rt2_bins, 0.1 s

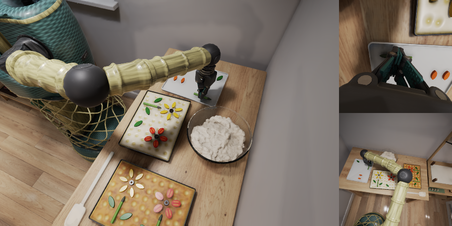R 833 -64 48, -1 -3 -100, -89 45 -1, 0. Camera 836 -698 802, -15 54 -83, 98 22 -4

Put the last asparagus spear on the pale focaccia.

0 129 128 129 128 127 105 255
